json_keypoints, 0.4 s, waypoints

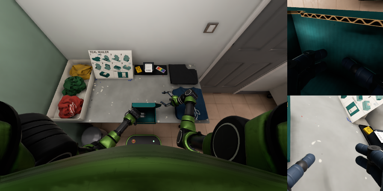R 477 -172 156, 47 72 -50, 85 -21 49, 67, tips 0 -42 146, 12 42 147, -12 42 147. L 351 19 28, 18 -49 -85, 7 87 -48, 24, tips 0 20 145, 12 -21 147, -12 -21 147. Base. Head 0 65. Camera 92 -2 1022, 43 0 -90, 0 -100 0
{"right": {"points": [420.4, -258.3, 216.6, 440.2, -162.3, 134.9, 513.9, -180.8, 177.4], "thumb": [0.0, -42.5, 145.8], "index": [11.5, 41.6, 147.0], "middle": [-11.5, 41.6, 146.5]}, "left": {"points": [329.0, 77.8, 130.5, 352.8, 38.5, 17.6, 349.5, 0.3, 38.6], "thumb": [0.0, 19.8, 145.0], "index": [11.5, -21.4, 146.6], "middle": [-11.5, -20.5, 146.9]}, "base": [0.0, 0.0, 0.000], "head": [0.002, 1.131]}

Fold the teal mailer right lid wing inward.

{"right": {"points": [420.0, -248.5, 215.3, 439.6, -152.3, 133.7, 513.7, -171.0, 176.3], "thumb": [0.0, -42.8, 145.8], "index": [11.5, 42.0, 147.0], "middle": [-11.5, 42.0, 146.5]}, "left": {"points": [328.1, 80.1, 125.3, 352.0, 50.4, 7.0, 347.6, -6.4, 38.1], "thumb": [0.0, 41.3, 148.9], "index": [11.5, -22.2, 146.5], "middle": [-11.5, -20.6, 146.9]}, "base": [0.0, 0.2, 0.000], "head": [0.001, 1.128]}
